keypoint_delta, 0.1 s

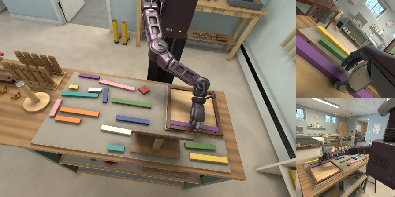R 285 621 300, -4 96 -27, -11 -28 -95, 33, tips 12 16 105, 20 62 106, 5 61 105, -8 34 55, -18 33 50. Base. Camera 665, 7 81 59, 100 -9 0

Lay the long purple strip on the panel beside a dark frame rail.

R500495502501499500502504508t501503499i500500500m500500500r500500500l499500499 B500500500
